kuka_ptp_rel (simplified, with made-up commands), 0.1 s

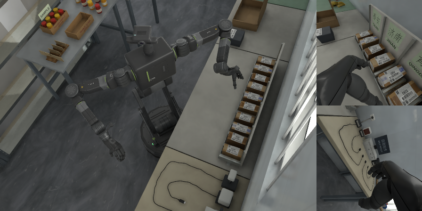R joints 106 112 -118 120 -105 24 144, 371 -481 193, 48 -31 -82, 74 64 20, 69, tips 15 5 124, 21 89 125, 4 89 125, -12 90 121, -27 91 109. L joints 106 91 -116 133 -131 100 -6, 325 477 204, 55 9 -83, 47 -86 21, 96, tips 15 12 123, 21 -101 126, 4 -107 125, -13 -107 122, -28 -105 102. Torso joints 368. Base. Camera 1161 -369 1888, -50 15 -86, 47 87 -12

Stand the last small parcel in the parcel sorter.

END
